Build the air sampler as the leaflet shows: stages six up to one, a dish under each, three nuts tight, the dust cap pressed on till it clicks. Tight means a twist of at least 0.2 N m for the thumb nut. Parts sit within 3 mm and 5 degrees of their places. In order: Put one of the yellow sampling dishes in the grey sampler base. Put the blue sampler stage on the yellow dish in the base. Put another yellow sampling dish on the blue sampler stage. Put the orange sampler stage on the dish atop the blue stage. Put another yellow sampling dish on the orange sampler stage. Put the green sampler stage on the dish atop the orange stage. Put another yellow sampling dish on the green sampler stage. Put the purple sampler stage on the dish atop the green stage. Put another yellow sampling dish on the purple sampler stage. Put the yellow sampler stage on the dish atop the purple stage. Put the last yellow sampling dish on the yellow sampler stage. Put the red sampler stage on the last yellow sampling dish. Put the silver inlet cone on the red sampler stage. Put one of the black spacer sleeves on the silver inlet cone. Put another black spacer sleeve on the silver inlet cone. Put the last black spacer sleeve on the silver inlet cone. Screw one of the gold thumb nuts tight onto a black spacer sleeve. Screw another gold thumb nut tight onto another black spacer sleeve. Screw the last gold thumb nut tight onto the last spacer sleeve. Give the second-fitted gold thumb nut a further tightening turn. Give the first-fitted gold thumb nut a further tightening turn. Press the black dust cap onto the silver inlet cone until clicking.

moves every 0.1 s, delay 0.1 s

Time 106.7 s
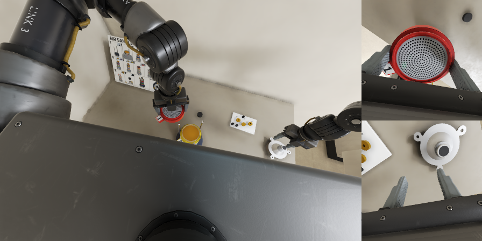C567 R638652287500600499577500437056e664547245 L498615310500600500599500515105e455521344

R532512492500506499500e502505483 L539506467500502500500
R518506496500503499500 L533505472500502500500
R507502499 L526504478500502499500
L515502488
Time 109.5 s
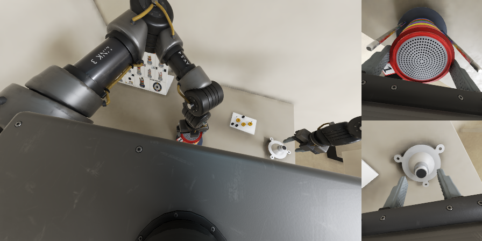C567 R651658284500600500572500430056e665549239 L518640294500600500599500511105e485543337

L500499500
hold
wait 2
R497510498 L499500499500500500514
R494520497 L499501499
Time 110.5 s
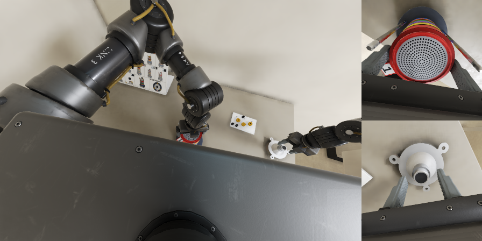C567 R650667283500600500572500430056e664553243 L518640294500600500599500511110e485543337

R500511500
hold
L500500500
R499499500500500500460
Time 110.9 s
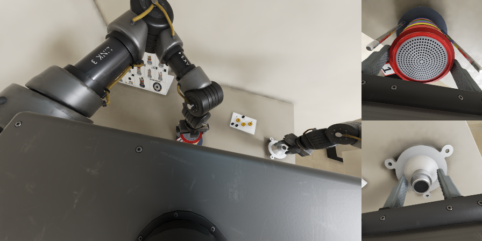C567 R650673283500600500572500430056e663556245 L518640294500600500599500511110e485543337

R499500500500500500460
R500500500500500500460
R500500500500500500461
hold
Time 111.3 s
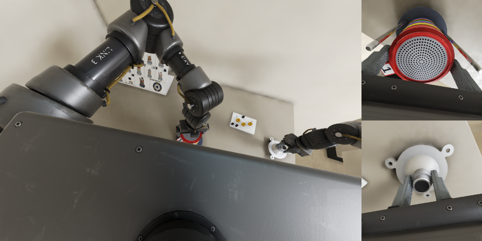C567 R650673284500600500572500430035e663556245 L518640294500600500599500511110e485543337

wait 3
R500498500 L500498500
R499489500 L500488500
R496478501 L499475500
R485467505500497500500 L499461500
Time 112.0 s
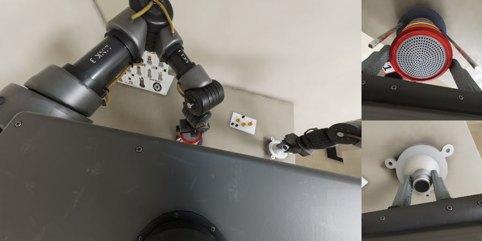C567 R649670283500600500572500430035e663556244 L518637294500600500599500511110e485542337

R473461509500493500500 L497453501
R462461513500491500500e500486510 L488456509
R456464514500490500500e498486520 L475466518
R452467516500490500500 L464476528
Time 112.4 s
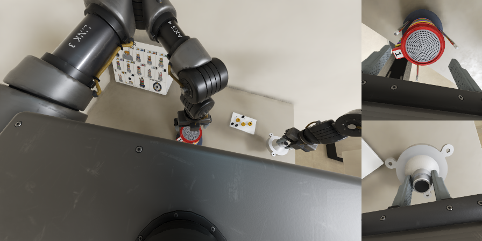C567 R638656287500600500578500437035e664551244 L515621297500600500599500511110e481528338

R450469516499490500500 L458484533
R449471516499491500500 L456488535
R449473516500490500500 L455490534e435489509
R449474516500490500500 L455491533
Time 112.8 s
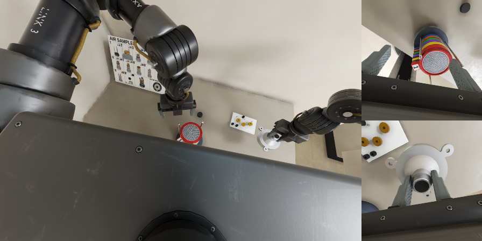C567 R622645292500600500584500446035e661546257 L502614307500600500599500511110e459521343

R449473516500490501500 L455491533
R450473516499491501500 L455492532
R449472517500490500500e468478553 L454492532e438490490
R450471517500490500500e461467554 L455492530e446483484
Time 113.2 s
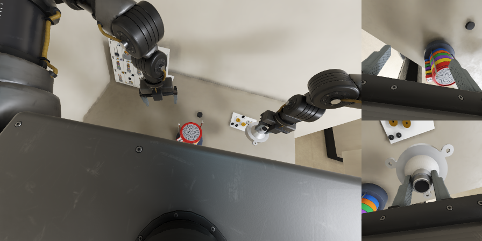C567 R600634299500600500591500459035e653542276 L482611321500600500599500511110e433518343

R450470516500490500500e457464549 L458492526
R451469514500491500500e457467542 L464493520
R452469512500490500500e456471536 L472495514
R452469511500490501500e456471530 L484497508
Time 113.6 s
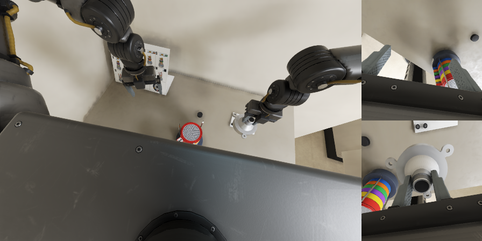C567 R580622305501600500596500472035e636529296 L466608331501600500599499511110e412514337

R451470509500490501500
R450471504500491501500
R448473500500491500500 L501500500
R446478494500490500500
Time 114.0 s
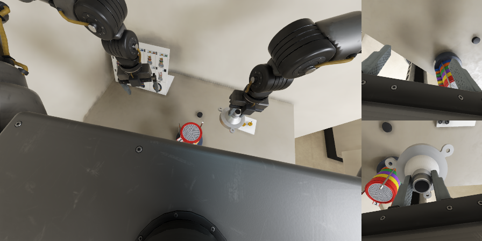C567 R560611307500600500599500485035e618518307 L463608332500600500599500511110e407514335

R444484488500490500500
R444492482500490500500e440489518
R445498479499490500500e437493515
R449503477499491500500e439499513
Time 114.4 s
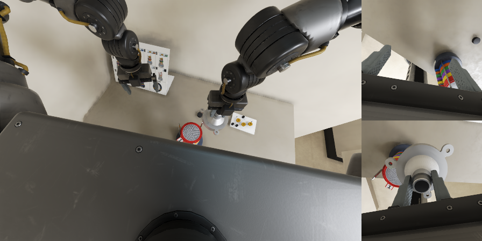C567 R542606303500600501600500497035e596512314 L463608332500600500599500511110e408514335

R453505478500492501500e443502509
R460505481500493501500
R469504485500495501500
R482501492500497500500
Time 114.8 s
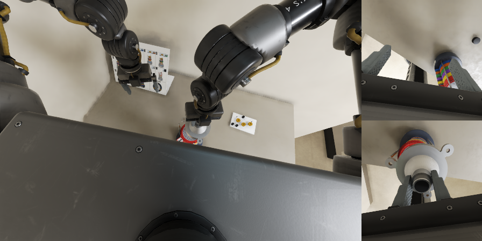C567 R521608294500600500600500509035e573512318 L463608332500600500599500511110e408514335

hold
hold
R502500500
hold
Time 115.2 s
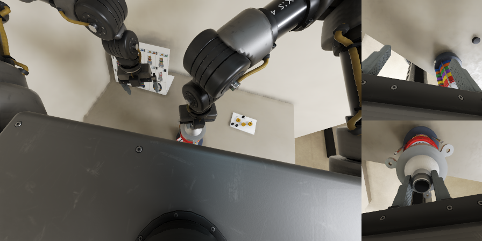C567 R518608293500600500599500511035e567512318 L463608332500600500599500511110e408514335

R500501500
R499502501
R500504502
R500505503
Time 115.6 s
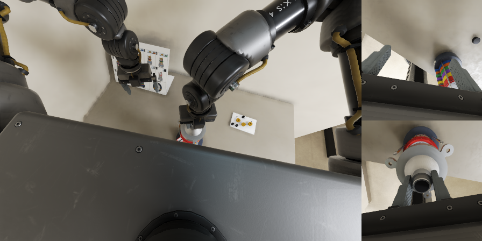C567 R518609293500600500599500511035e567513318 L463608332500600500599500511110e408514335

R501505503
R500505502
R500505502
R499505502
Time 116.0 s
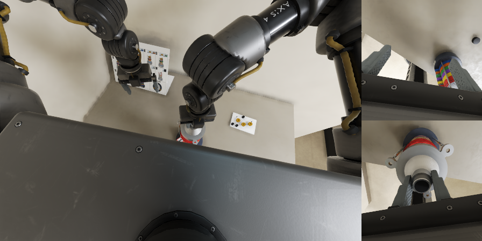C567 R518611294500600500599500511035e567515319 L463608332500600500599500511110e407514335

R500505502
R500505501
R500505501
R500505500
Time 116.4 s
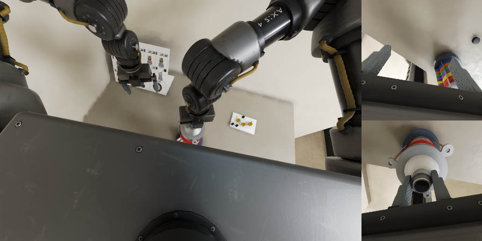C567 R518613295500600500599500511035e567517319 L463608332500600500599500511110e408514335

R500506500
R500506500
R500506500
R500505500
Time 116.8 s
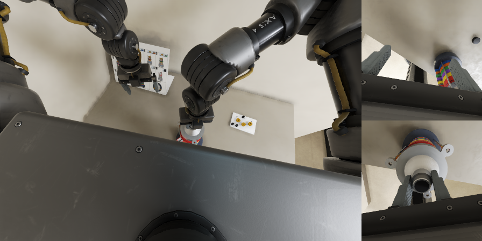C567 R518616295500600500599500511035e566520320 L463608332500600500599500511110e408514335

R500505500
R500505500
R500506500
R500506500
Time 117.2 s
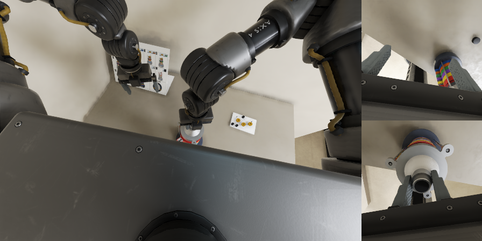C567 R518618295500600500599500511035e566522321 L463608332500600500599500511110e408514335

R501506499
R501505499
R500505500
R500506500
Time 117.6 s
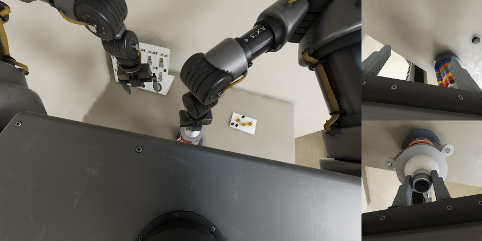C567 R518621295500600500599500511035e566524321 L463608332500600500599500511110e408514335

R500506500
R501506500
R500505500
R500505500
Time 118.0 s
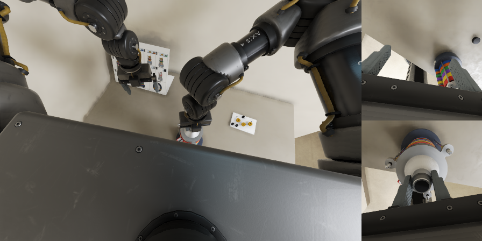C567 R518623295500600500599500511035e565527321 L463608332500600500599500511110e408514335

R500504500
hold
hold
R500499500
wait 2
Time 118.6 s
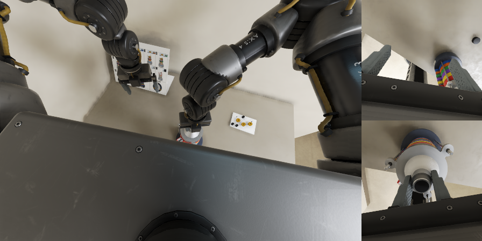C567 R518624295500600500599500511035e565528322 L463608332500600500599500511110e408514335

hold
R500500500500500500515
R500501500500500500511
hold
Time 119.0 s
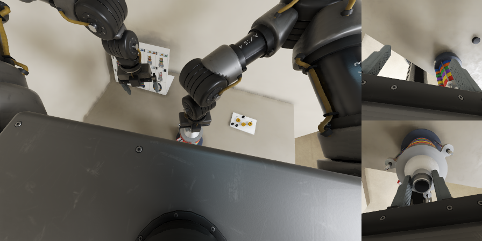C567 R518624295500600500599500511044e565528322 L463608332500600500599500511110e408514335

R501501500
hold
hold
R500500499
hold
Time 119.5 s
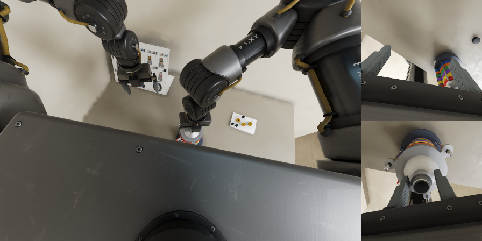C567 R518625295500600500599500511046e565528322 L463608332500600500599500511110e408514335

R500497499
R500485500
R503474502500500500481
R515470507
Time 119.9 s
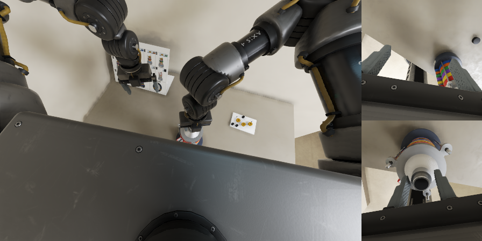C567 R518621295500600500599500511046e565526321 L463608332500600500599500511110e408514335

R529475513
R543486520
R551499524
R554512525
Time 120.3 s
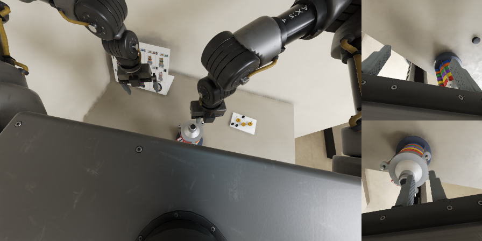C567 R530613301500600500599500511027e579518320 L463608332500600500599500511110e408514335

R551520524
R547527522e550522490
R544533520e544525489
R543537519
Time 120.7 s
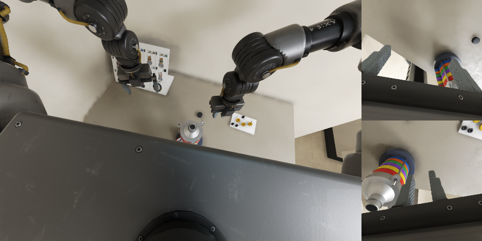C567 R549622310500600499599500511027e601525316 L463608332500600500599500511110e407514335

R543537519
R544535519
R546534519
R546532520
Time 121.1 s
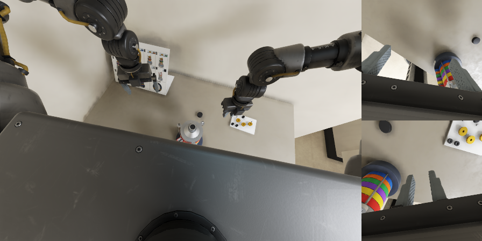C567 R567636318500600499599500511027e617536311 L463608332500600500599500511110e407514335

R547531520
R546531521e523517483 Le500499500
R546534520e518518485
R544535520e513519488
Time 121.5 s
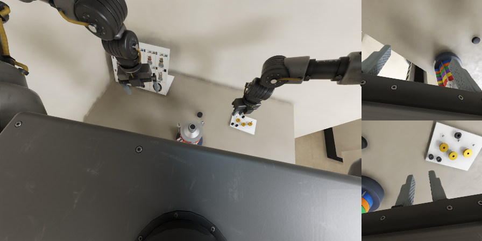C567 R585649326500600499599500511027e628544304 L463608332500600500599500511110e408514335

R543536519e510520490
R540534519e505520494
R538530517e506522491
R532524515e505522491
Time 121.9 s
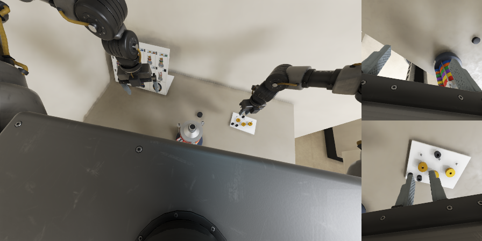C567 R599661333500600499599500511027e632552300 L463608332500600500599500511110e407514335

R525519511
R514511507
hold
hold
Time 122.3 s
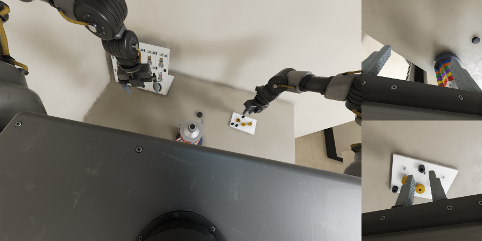C567 R610669338500600499599500511027e633559298 L463608332500600500599500511110e407514335

hold
hold
hold
R500508499
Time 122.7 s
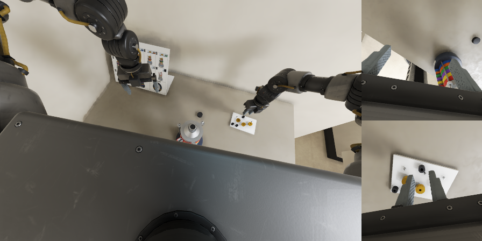C567 R610669338500600500599500511027e633559298 L463608332500600500599500511110e408514335

R500516498
R500522497
R500521498
R500519498
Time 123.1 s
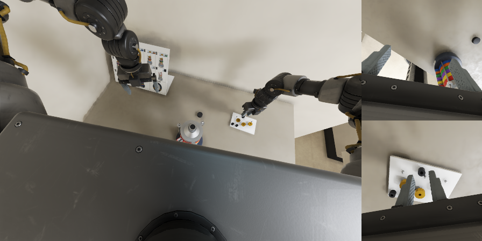C567 R610675337500600500599500511027e632563298 L463608332500600500599500511110e408514335

R500514500
R500508500
hold
hold
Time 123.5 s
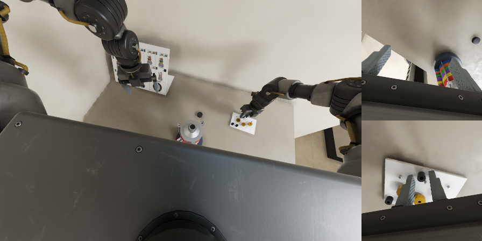C567 R610680337500600500599500511027e630567298 L463608332500600500599500511110e408514335

R500500500500500500473
hold
hold
hold
hold
